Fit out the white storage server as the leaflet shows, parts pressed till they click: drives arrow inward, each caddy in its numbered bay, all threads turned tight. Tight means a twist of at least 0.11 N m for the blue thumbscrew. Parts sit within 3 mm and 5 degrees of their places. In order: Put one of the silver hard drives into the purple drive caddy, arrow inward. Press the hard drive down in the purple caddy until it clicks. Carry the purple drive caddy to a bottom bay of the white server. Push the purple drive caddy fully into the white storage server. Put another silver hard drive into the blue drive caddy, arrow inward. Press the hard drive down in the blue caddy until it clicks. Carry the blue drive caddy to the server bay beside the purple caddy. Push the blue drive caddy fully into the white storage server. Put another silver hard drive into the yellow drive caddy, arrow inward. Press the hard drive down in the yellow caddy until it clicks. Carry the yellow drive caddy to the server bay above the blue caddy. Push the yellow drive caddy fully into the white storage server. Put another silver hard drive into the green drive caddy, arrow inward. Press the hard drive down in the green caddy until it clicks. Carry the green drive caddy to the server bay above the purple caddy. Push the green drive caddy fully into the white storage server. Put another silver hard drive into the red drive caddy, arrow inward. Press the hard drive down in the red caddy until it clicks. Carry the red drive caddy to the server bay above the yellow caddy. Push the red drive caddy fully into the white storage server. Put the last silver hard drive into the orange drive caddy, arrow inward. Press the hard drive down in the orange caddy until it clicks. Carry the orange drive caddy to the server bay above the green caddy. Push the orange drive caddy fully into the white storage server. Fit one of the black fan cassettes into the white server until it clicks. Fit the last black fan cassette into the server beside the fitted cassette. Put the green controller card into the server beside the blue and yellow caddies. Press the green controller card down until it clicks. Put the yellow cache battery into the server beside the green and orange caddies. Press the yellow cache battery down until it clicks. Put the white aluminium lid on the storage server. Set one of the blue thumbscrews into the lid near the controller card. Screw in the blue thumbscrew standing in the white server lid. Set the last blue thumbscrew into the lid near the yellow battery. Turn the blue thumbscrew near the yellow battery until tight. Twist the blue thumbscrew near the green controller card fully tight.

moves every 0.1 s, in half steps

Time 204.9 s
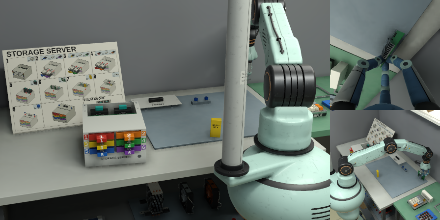C526 R588677696500600500470500595000t500491647i506505647m494505647e586584614

Rt500534471i461477455m539476455
Rt500537467i460476450m540476449
Rt500536469
hold
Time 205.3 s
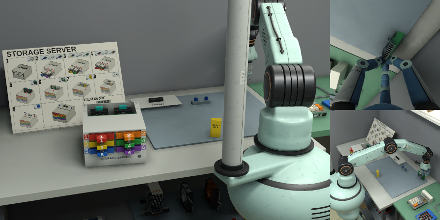C526 R588677696500600500470500595000t500493645i505504645m495504645e586584614

hold
R500486500
R500472498
R497458495
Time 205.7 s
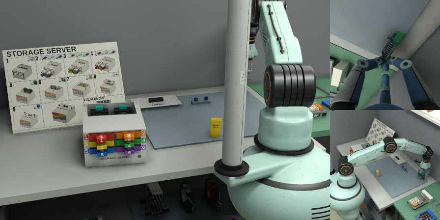C526 R588673696500600500470500595000t500493645i505504645m495504645e586582613

R489452488
R460460464
R432468440
R416474426498502500500
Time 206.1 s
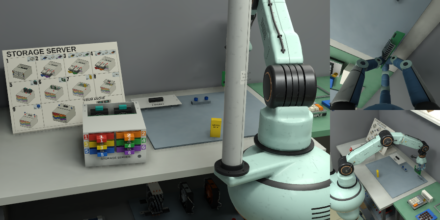C526 R578665687500600501470499595000t500493645i505504645m495504645e582570607

R413476420498504500500
R413478420
R413478420500502500500
R411478423498504500500
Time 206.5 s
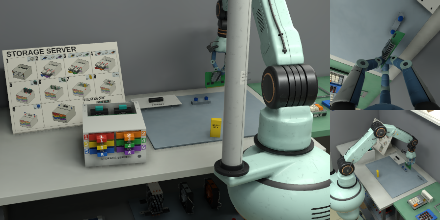C526 R561661672500600501472499596000t500493645i505504645m495504645e573555596

R409478421
R411478421498502500500
R413478422
R413478420498502500500
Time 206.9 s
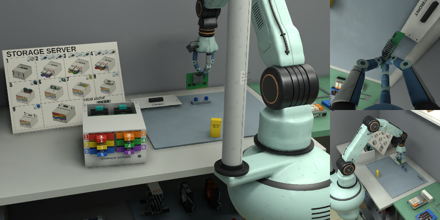C526 R541656654500600501474499597000t500493645i505504645m495504645e565546584

R413478422498504500500
R411478421
R411478423
R411478421498502500500
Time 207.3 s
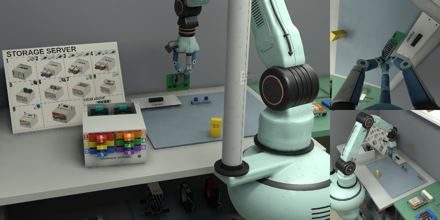C526 R519651635501600501476500597000t500493645i505504645m495504645e558540574

R411478421
R413478422500502500500
R414480424500504502500
R411480423
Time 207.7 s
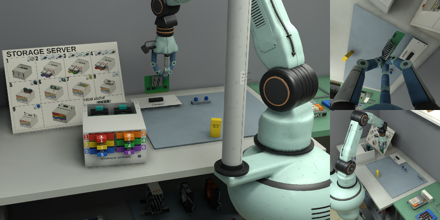C526 R499646618500600501478499598000t500493645i505504645m495504645e553538565

R411480423498502500500
R411486421498502500500
R411496421498502500500
R408500419
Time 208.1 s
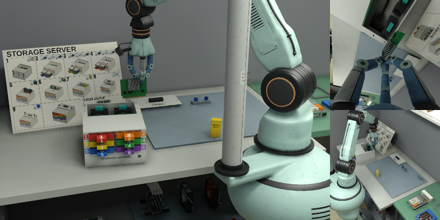C526 R480644600501600501480499598000t500493645i505504645m495504645e545538559

R411504421498502500500
R414508424
R421514431500502502500
R442514448500502502500
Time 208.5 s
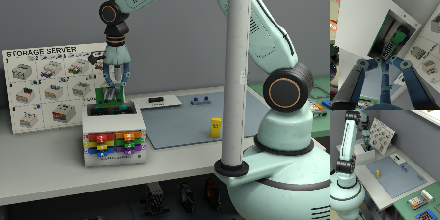C526 R461646584501600501481499598000t500493645i505504645m495504645e534543554

R465508467
R484502485
hold
hold
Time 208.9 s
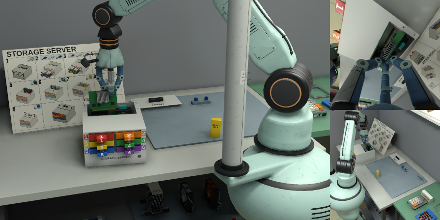C526 R458647582500600501481499598000t500493645i505504645m495504645e531545553

hold
R500500500
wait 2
R500508502501502504500
R500518502501502506500
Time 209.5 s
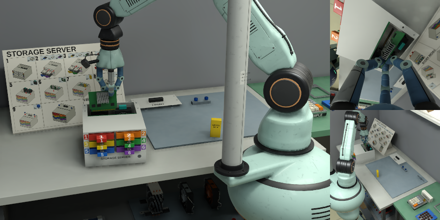C526 R458648582498600501482498598000t500493645i505504645m495504645e531545553

R500530502501500506500
R500542502503500503500
R500554500
R498558500
